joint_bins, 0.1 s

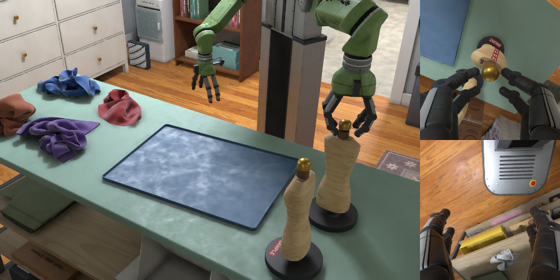R joints -8 -68 66 55 163 62 81, 179 -182 724, 0 0 -100, 0 100 0, 126, tips 18 -74 147, 18 74 147, -18 74 147, -18 -74 147. L joints 66 57 10 34 45 -126 -58, 334 759 1065, 0 -1 -100, -79 61 0, 34, tips 19 25 146, 18 -25 146, -18 -25 146, -18 25 147. Torso joints 833. Base. Camera 1092 1442 1627, -42 -74 -52, -86 50 -1

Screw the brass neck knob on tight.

128 130 127 127 128 127 128 255 128 128 128 128 128 128 128 128 128 128 128 128 129 126 129 130 127 128 171 70 128 128 128 128 128 128 128 128 128 128 128 128 130 128 128 128
